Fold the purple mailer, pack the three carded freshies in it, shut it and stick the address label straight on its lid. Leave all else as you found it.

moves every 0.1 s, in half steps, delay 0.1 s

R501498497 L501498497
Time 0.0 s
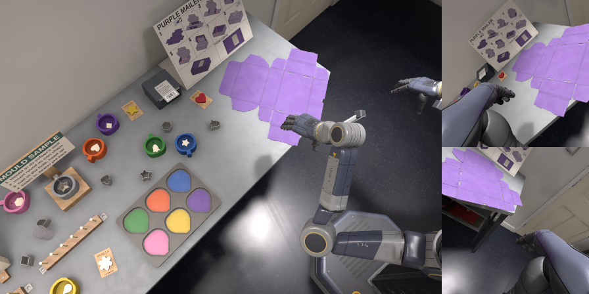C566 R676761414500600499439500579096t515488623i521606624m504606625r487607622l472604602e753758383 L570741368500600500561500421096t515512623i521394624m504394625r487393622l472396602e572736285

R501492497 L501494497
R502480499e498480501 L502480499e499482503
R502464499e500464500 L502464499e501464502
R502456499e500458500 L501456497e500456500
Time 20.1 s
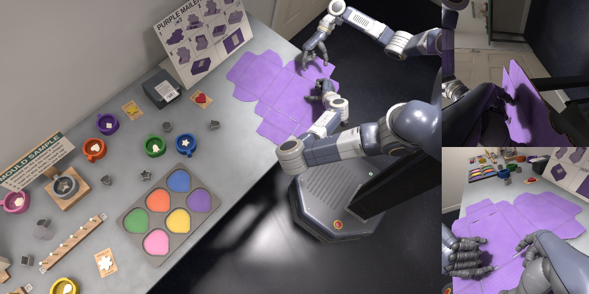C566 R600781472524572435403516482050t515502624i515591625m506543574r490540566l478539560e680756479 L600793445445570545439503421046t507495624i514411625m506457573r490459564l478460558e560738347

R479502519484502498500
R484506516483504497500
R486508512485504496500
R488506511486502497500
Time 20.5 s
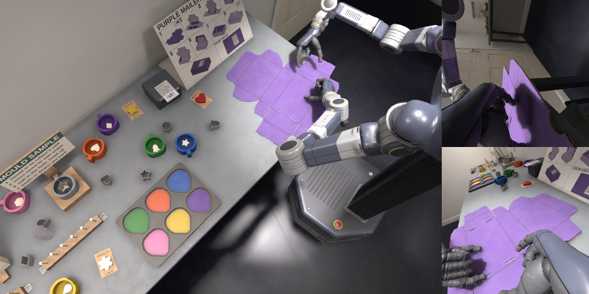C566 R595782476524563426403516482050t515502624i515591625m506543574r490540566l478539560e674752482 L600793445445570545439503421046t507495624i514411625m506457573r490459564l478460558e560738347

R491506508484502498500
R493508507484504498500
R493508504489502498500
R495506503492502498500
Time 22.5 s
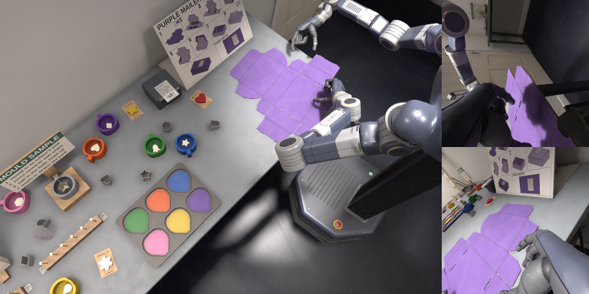C566 R590782496491541409406527522050t515502624i515591625m506543574r490540566l478539560e676751484 L610787437442571539444500417051t515498625i515408625m506457574r490459566l478460559e563743350

R484508534494532492500 L540498445494470506500l501501501
R489506527496524493500 L532500457495476503500
R492504517498516497500e507498503 L520500472497484502500
R496502508499510498500 L510500486
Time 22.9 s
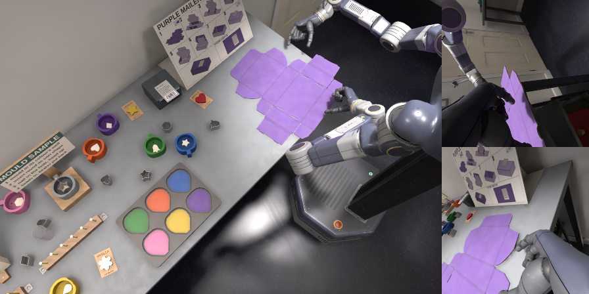C566 R587784503474538411414534539050t515502624i515591625m506543574r490540566l478539560e677751483 L617787426434571524462496408051t515498625i515408625m506457575r490459566l479461560e574754352

L504500495498498501500
hold
hold
L502510499500496500500
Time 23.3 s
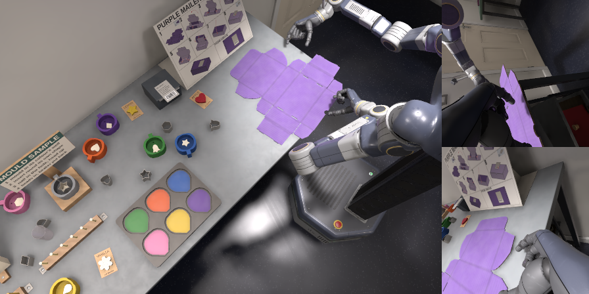C566 R586784504472538412416534542050t515502624i515591625m506543574r490540566l478539560e678752483 L618787425433571522464494407051t515498625i515408625m506457575r490459566l479461560e575755352

L503522501500494500500
L503526501500494500500
L502524499
L501520497
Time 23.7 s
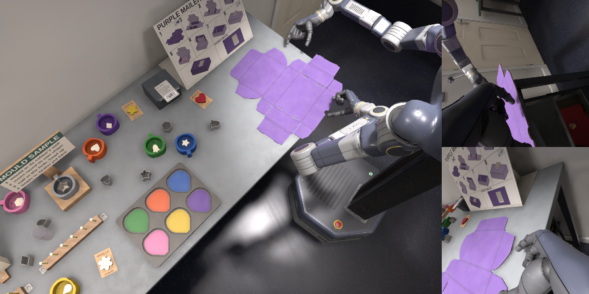C566 R586784504472538412416534542050t515502624i515591625m506543574r490540566l478539560e678752483 L618791426432571519468494406051t515498625i515408625m506457575r490459566l479461560e577757353

L499518498i501500500
L499518498500498500500
L499516498
hold
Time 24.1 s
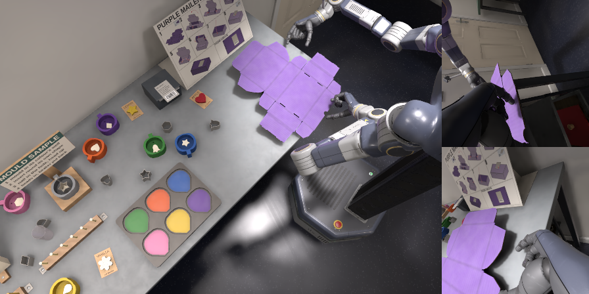C566 R586784504472538412416534542050t515502624i515591625m506543574r490540566l478539560e677752483 L618795426432570519468495405051t515498625i514408625m506457575r490459566l479461560e577757352

hold
Li502500501
hold
hold
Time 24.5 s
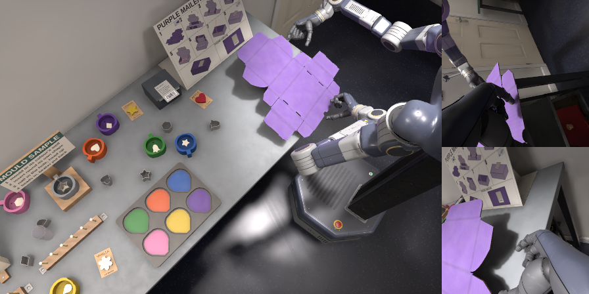C566 R586784504472538412416534542050t515502624i515591625m506543574r490540566l478539560e677752483 L618796426432571519468495405051t515498625i515408626m506457575r490459566l479461560e577757352

R495496496495498503500 Li502501500
R488494493486496507500
R479492487477496513500
R473492484472496516500
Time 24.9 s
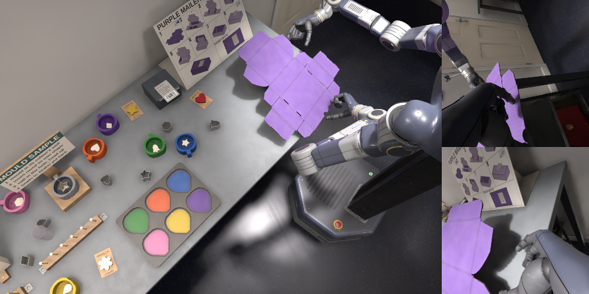C566 R584783503472530409414534538050t515502624i515591625m506543574r490540566l478539560e673750484 L618796426432571519468495405051t515498625i516408626m506457575r490459566l479461560e577757352

R468490478474496515500 Li501500500
R466492470477496513500
R466494463484496508500
R467496462492498503500 Li500501500
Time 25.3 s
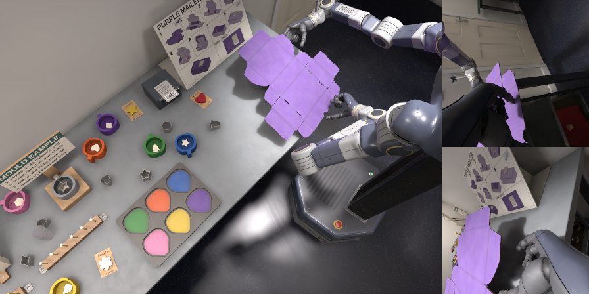C566 R577781498473509404409531529050t515502624i515591625m506543574r490540566l478539560e662746483 L618796426432571519468495405051t515498625i516408626m506457575r490459566l479461560e577757352

R477498469
R487498480498500501500 L501498497
L501488497i500501500
R501498497 L499480498
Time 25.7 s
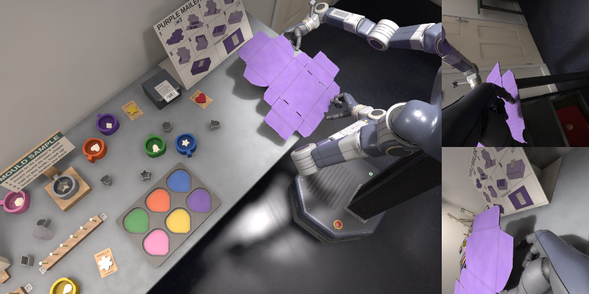C566 R572780493474506404409531527050t515502624i515591625m506543574r490540566l478539560e661747481 L618794425432571519468495405051t515498625i515408625m506457575r490459566l479461560e577757352

L499474498
L500468500
L494462506502504499500
L484460516502508499500
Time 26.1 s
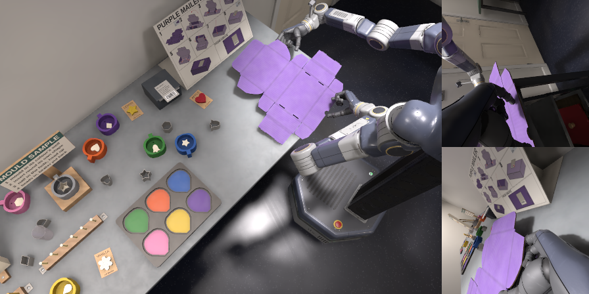C566 R572780493474506404409531527050t515502624i515592625m506543574r490540566l478539560e661747481 L618789426432571519468495405051t515498625i515409625m506457575r490459566l479461560e576756353

R501498497i501500500 L468474531504514499500
L456490542506520498500
L451498545507522496500
L452500547507522496500
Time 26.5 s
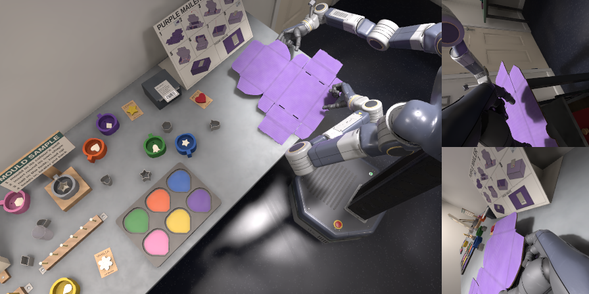C566 R572780493474507404409531527051t515502624i515592625m506543574r490540566l478539560e661747481 L609784435437571531455499411051t515498625i515409625m506457575r490459566l479461560e566747350

L453502545506520498500
L457506540506518498500
L475516524503512498500
L491526508502506499500
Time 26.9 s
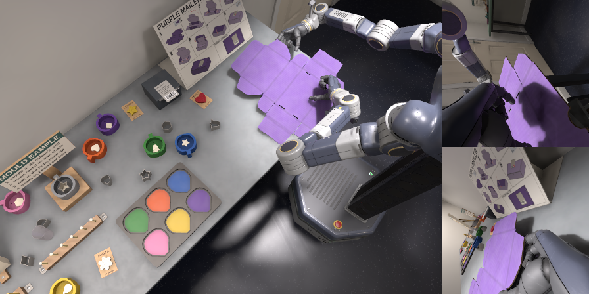C566 R572780493474507404409531527051t515502624i515592625m506543574r490540566l478539560e661747481 L600786444442571541444502417051t515498625i515409625m506457575r490459566l479461560e560738347

L500530500502502499500
L502530499
L502528499
L501524497t503499500
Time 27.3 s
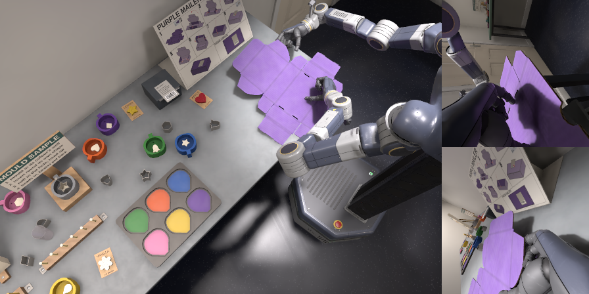C566 R572780492474507404409531527051t515502624i515592625m506543574r490540566l478539560e661747481 L600792445443571542443503418051t511499624i515409625m506457575r490459566l479461560e562741345

L499518498t506499500i500499500
Ri500499500 Lt508499500
Lt510498500
Lt511498501i503499501
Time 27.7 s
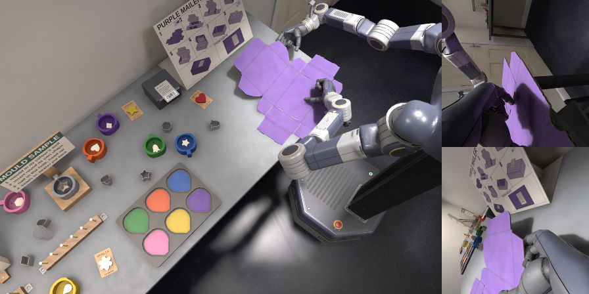C566 R572780492473507404409531527051t515502624i514593625m506543574r490540566l478539560e661747481 L600793444443570543443503418051t509499623i513409625m506457575r490459566l479461560e562742345

Ri501499501 Lt512498501
R504498492504496499500 Lt513498501
R510500486509488499500 L499512498t514497501i503499500
R516502477515480497500 Lt515497501
R519500471519476497500i501496500 Lt516496501i504498500
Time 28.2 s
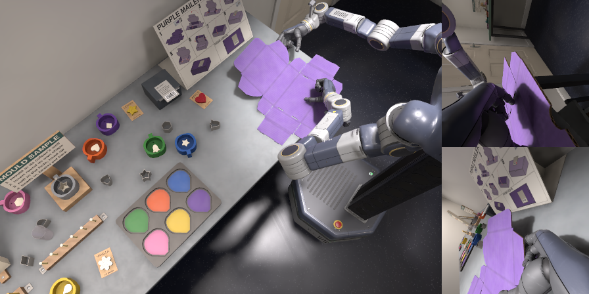C566 R574781491479511403408530523052t515502624i514594625m506543574r490540566l478539560e661747482 L600793445443570543443504418052t510499623i514409626m506457575r490459566l479461560e562742345

R521500470519472499500i502495500m500501500
R522500471518470502500 Lt517496501
R523500473518470505500 Lt518496501
R523500473516468506500i501496501m500500501
